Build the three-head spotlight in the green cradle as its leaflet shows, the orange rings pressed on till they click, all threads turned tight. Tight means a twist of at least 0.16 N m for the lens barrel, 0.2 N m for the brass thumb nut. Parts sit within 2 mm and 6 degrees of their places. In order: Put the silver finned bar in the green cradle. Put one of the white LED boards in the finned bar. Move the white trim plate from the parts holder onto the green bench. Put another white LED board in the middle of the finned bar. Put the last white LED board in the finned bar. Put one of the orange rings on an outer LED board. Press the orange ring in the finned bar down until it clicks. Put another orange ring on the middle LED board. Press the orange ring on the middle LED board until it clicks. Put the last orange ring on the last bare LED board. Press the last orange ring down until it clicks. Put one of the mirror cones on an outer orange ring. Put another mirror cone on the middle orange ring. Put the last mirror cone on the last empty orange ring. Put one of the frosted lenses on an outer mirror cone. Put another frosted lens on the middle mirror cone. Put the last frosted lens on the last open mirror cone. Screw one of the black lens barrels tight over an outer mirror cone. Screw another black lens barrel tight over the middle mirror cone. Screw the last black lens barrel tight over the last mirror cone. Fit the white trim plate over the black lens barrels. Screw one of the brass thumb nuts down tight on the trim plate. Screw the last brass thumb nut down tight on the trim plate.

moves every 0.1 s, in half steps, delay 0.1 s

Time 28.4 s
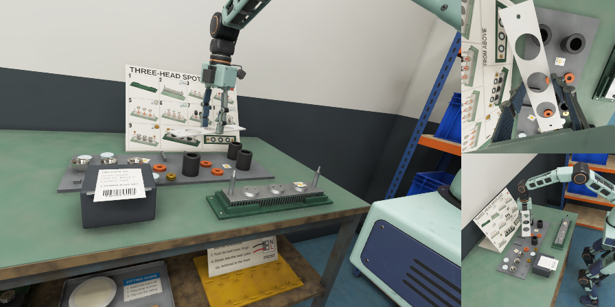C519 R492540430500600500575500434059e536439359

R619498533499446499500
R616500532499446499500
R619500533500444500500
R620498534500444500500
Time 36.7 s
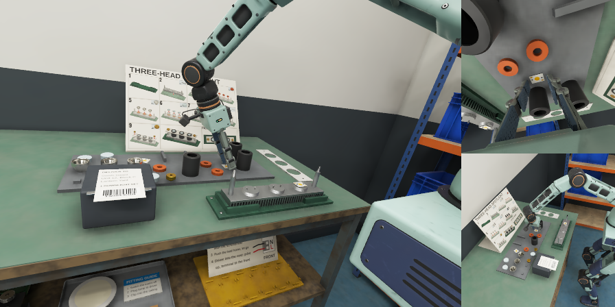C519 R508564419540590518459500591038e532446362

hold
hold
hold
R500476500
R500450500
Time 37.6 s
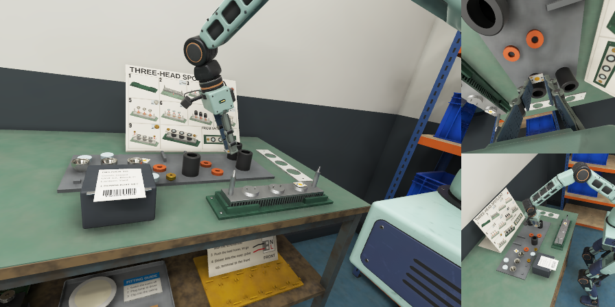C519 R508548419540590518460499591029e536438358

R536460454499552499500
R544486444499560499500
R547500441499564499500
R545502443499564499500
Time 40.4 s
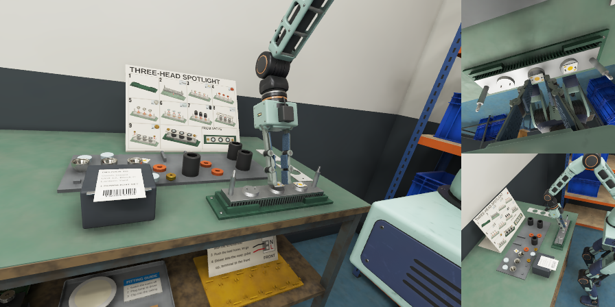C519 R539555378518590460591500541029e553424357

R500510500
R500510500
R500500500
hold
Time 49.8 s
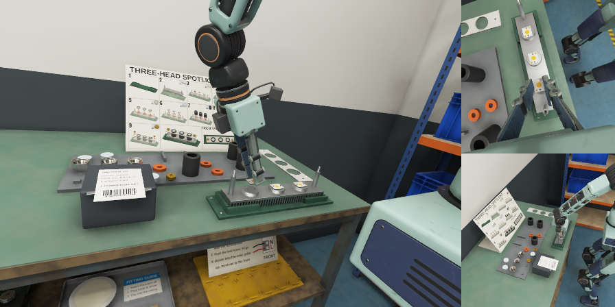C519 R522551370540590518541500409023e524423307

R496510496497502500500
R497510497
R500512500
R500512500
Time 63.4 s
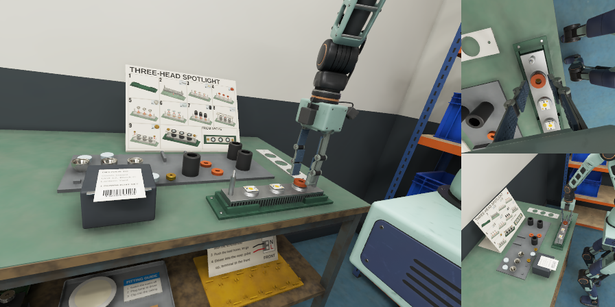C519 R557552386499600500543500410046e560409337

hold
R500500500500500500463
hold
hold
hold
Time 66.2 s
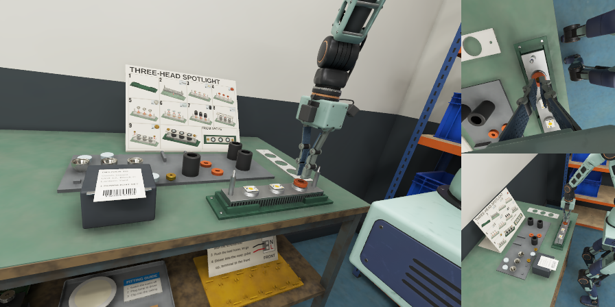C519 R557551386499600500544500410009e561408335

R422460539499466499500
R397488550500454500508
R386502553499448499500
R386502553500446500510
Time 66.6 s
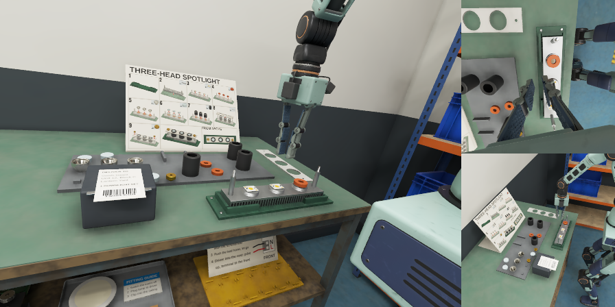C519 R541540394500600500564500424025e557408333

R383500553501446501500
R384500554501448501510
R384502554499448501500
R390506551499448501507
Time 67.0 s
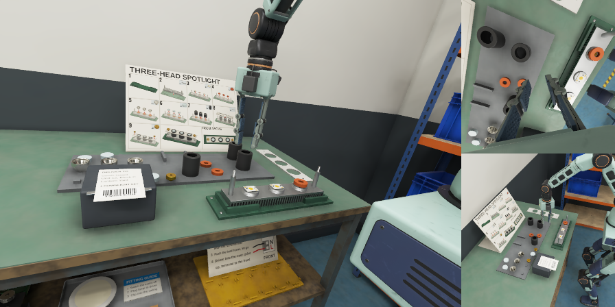C519 R515540405501600500589499455040e546418342

R402516546501454501500
R420530537503464503500
R455540522503480503500
R484540509501492501500
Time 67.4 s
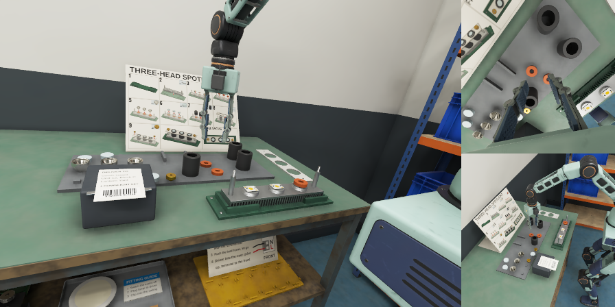C519 R495542414502600499599498485047e536431351

R499526501
hold
R500500500
hold
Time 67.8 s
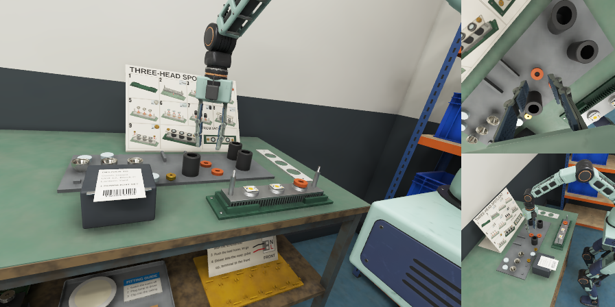C519 R492549415501600500600499492047e534435353

R500504500
R500518503
R498536504
R498548504
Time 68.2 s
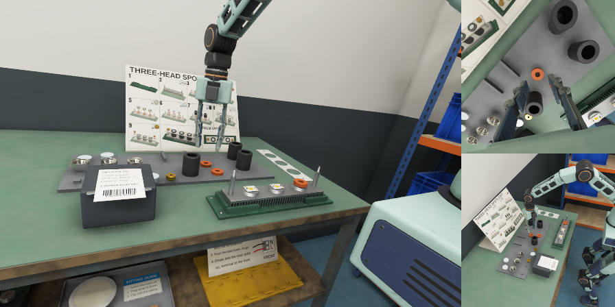C519 R491550416501600500600499492047e534435354

R500552503501500501500
R500548500
R500540500
R499524499
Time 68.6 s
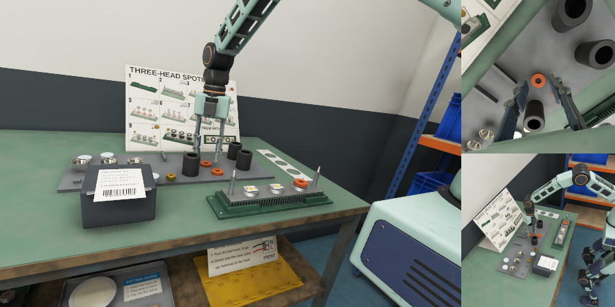C519 R491560416501600500600499491047e531441357

hold
hold
R500500500500500500472
hold
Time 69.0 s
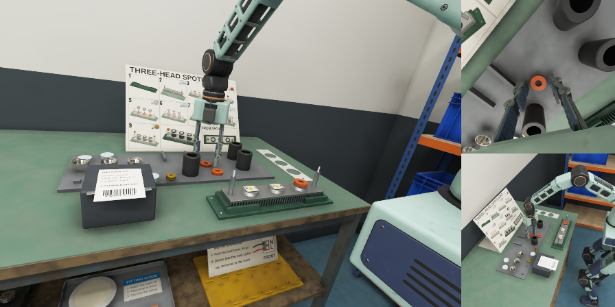C519 R491564416500600500600500492047e531442357

hold
hold
hold
hold
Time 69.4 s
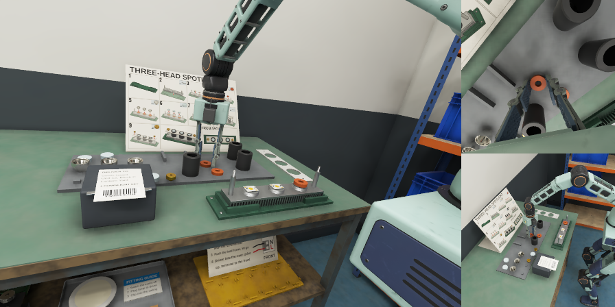C519 R491565416500600500600500491035e531442358

hold
hold
R500474500
R500446500
R501416499
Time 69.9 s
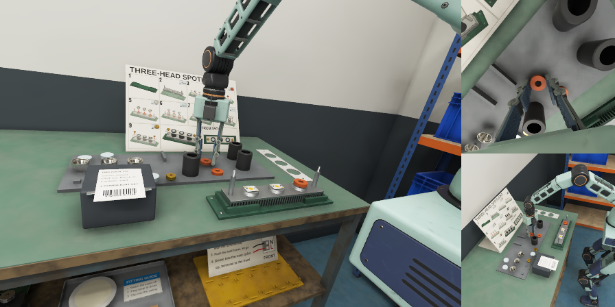C519 R491561416500600501600500491035e531441357

R506404495500504500500
R529414476499520499500
R559436455499536499500
R582468436499550501500
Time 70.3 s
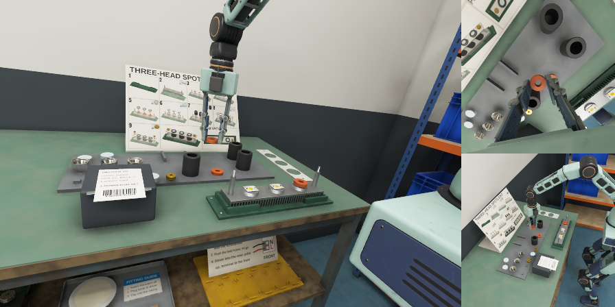C519 R494544414500600501599500485035e536430350

R596490424499560501500
R602500418499564499500
R602500418497564497500
R603500420497564497500
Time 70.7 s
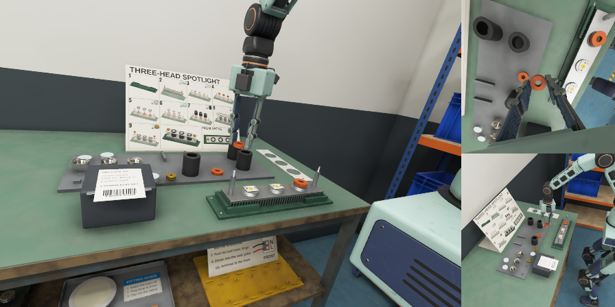C519 R517539396499600501580501440035e547415337

R599504421499562499500
R582522433499552499500
R560542450499538499500
R535552473497522497500
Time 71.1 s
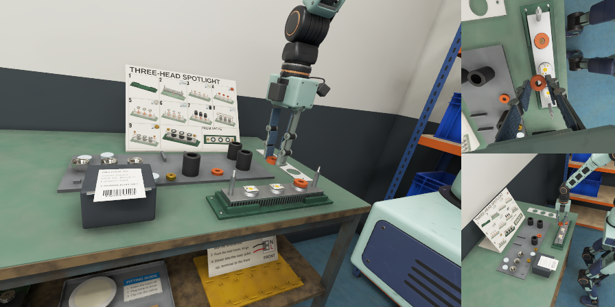C519 R536543381499600500549501413035e557406327

R515548489
R501528499
R500510500
hold
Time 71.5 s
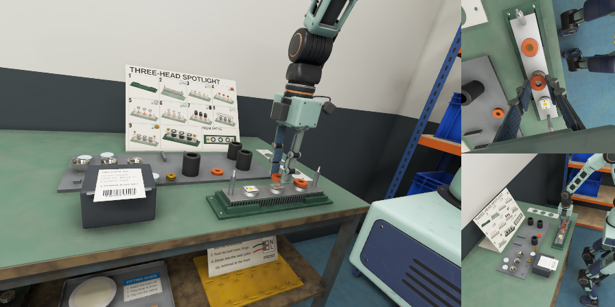C519 R539551378500600499543499410035e554409331

hold
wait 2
R500502500
R500508500500502500500
R500510500
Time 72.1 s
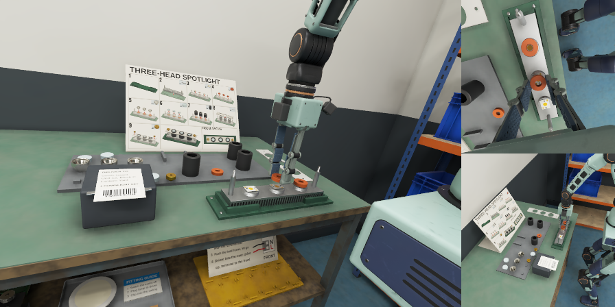C519 R539551378500600500543499410035e554409331

R500512500
R500512500
R500512500
R500510500501500501500
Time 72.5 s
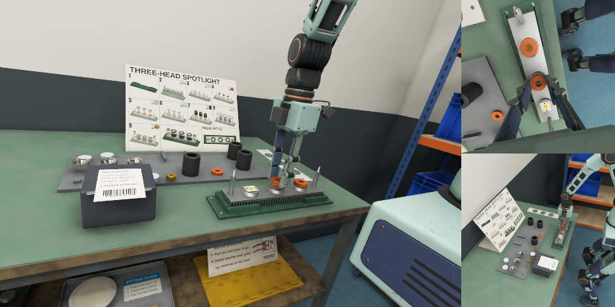C519 R539553378500600499542499409035e552410333

R500510500
R500510500
R500500500
hold
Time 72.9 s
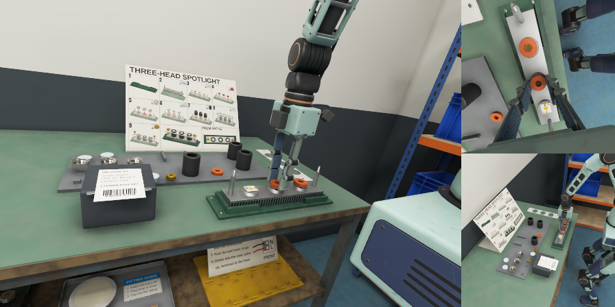C519 R539555378500600500542500409035e552411334

hold
hold
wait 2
R500500500500500500511
hold
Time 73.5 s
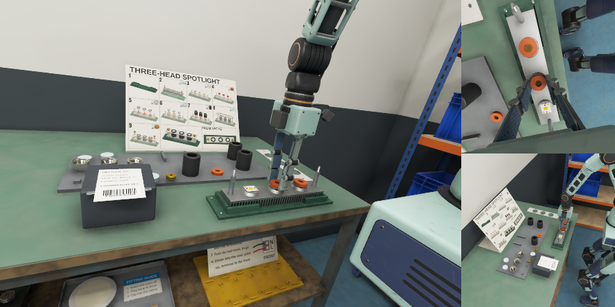C519 R539555378500600500542500409035e552411334

hold
hold
hold
hold
R499486499
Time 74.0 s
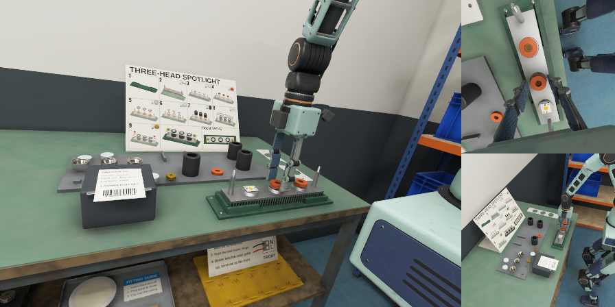C519 R539555378500600500542500409046e552411334

R499476499500500500463
R500482500
R500494500
hold
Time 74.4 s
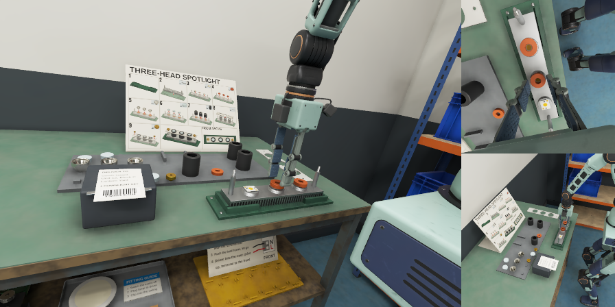C519 R539552378500600500542500409040e553409331

R500500500
hold
hold
hold
R500502500
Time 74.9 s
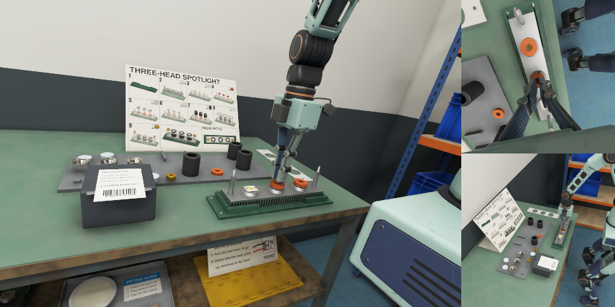C519 R539552378500600500542500409008e553409331

R500508500
R500510500
R500512500
R500512500
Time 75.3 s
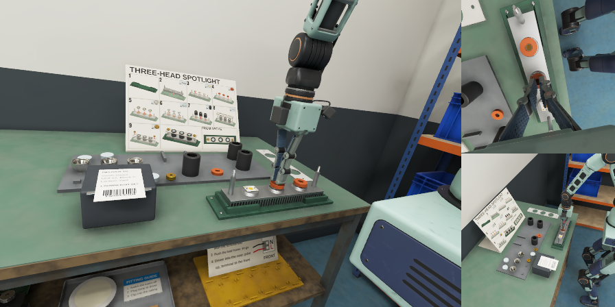C519 R539553378500600500542500409008e553410332

R500512500
R500516500
R500522500
R500524500
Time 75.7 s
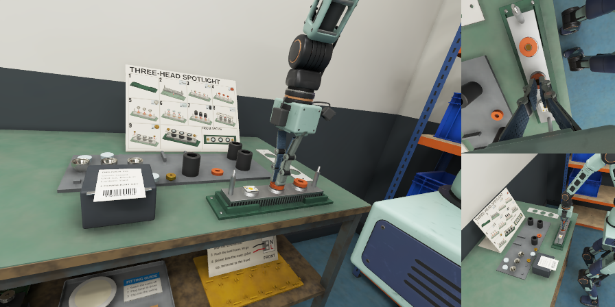C519 R539554378500600500542500409008e552410333

R499502501
hold
hold
hold
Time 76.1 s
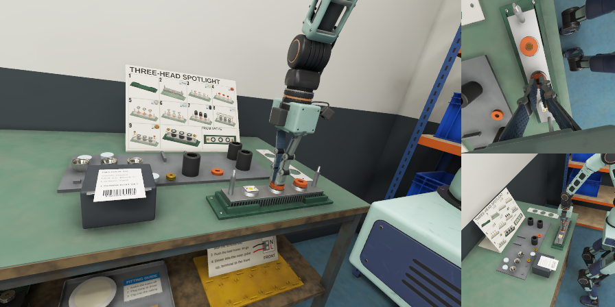C519 R539554378500600500542500409008e552410333

hold
hold
R501476499
R499450501499500499506
R478434515
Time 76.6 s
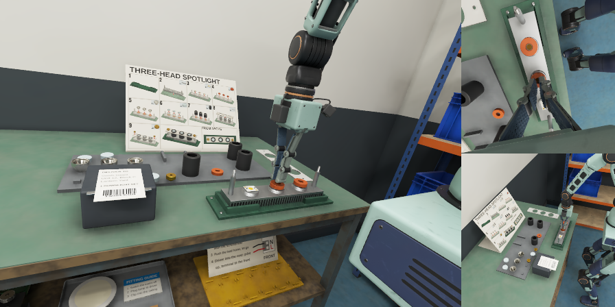C519 R539550378500600500542500409008e553409331

R453438532501500499518
R425460555
R403488569499500499517
R392502574
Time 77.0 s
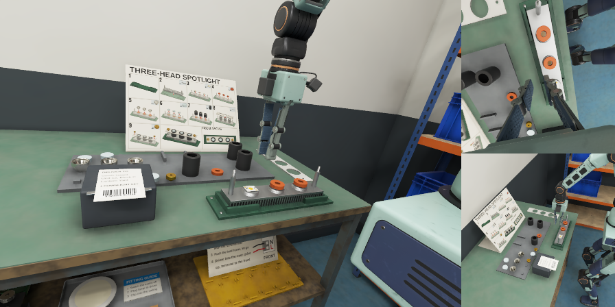C519 R527539387500600500542500409027e553408327

R395506571500498500516
R406514564
R424528553
R455540533
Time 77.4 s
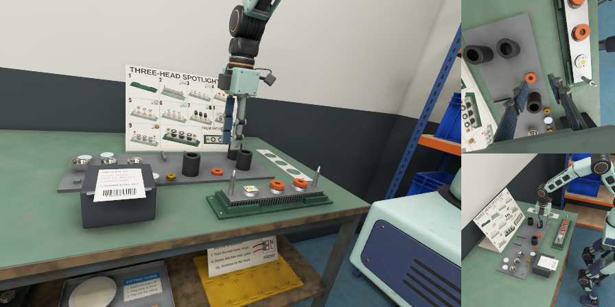C519 R505542401502600499543498410047e538420337

R482544513
R497528503
hold
R500500500
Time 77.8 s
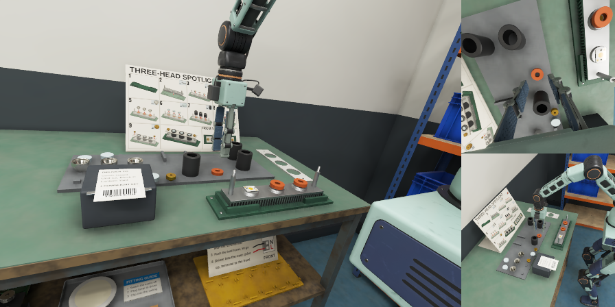C519 R501549404501600499543499410047e533427342

hold
R500504500
R501518501501502501500
R500536503
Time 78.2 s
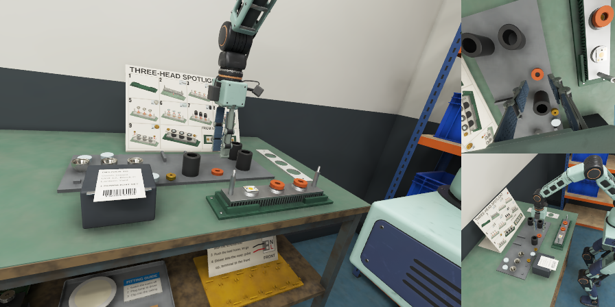C519 R501550404500600500543500410047e533427342

R500548503
R499552501
R500550500
R500540500
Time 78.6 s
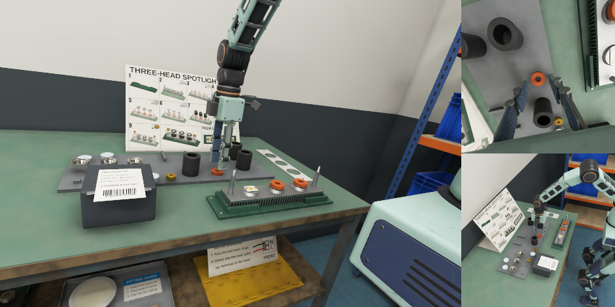C519 R501560404500600500542500409047e530431345

R500522500
hold
hold
R500498500501500501471
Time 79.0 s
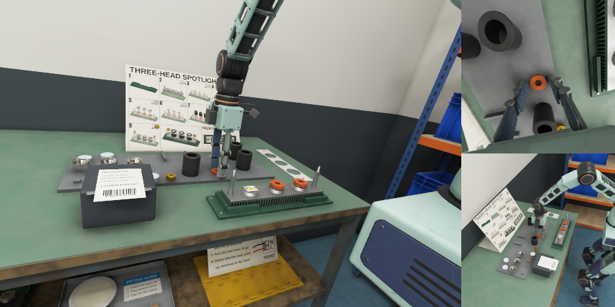C519 R501564404500600500542500409047e529434347

R500500500
hold
hold
hold
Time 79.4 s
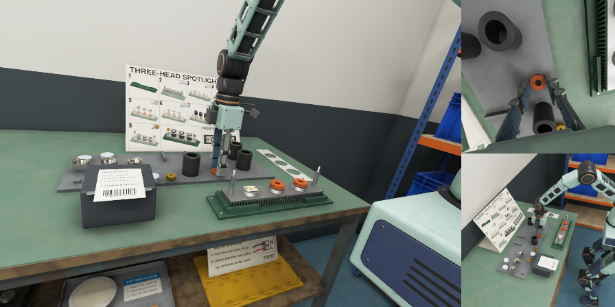C519 R501564404499600501542501409034e529434347

hold
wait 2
R500478500
R500452500
R500426500
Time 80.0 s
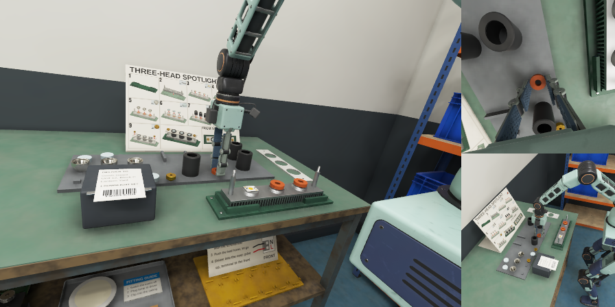C519 R501563405500600501542501409034e530433346

R502410496
R514412477
R528430453
R545458427
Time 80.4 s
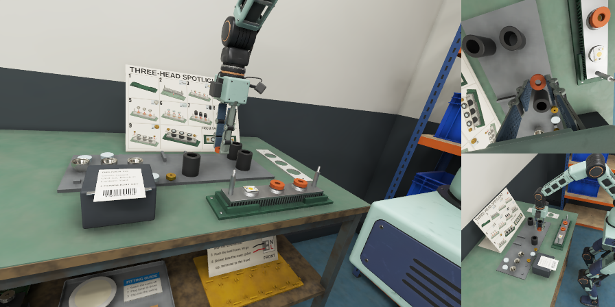C519 R502545402499600501542501409034e536423339

R557486408
R561500398
R558506401
R549526420
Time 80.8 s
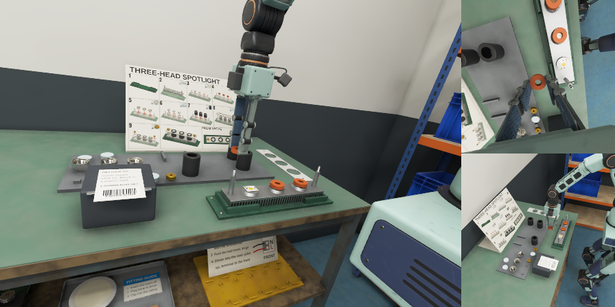C519 R512539386499600502542502409034e547410326

R537544442
R517550471
R506546489497500500500
R501528499
